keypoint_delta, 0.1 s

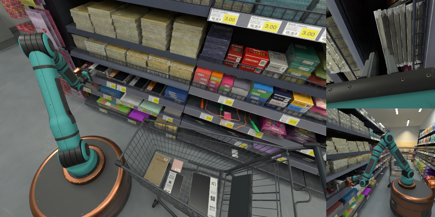R -614 875 1178, 38 0 93, 0 100 0, 22. Base. Camera 1497, 3 76 64, 100 -4 0

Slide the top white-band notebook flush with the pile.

R503495515501501500501501499 B500500500
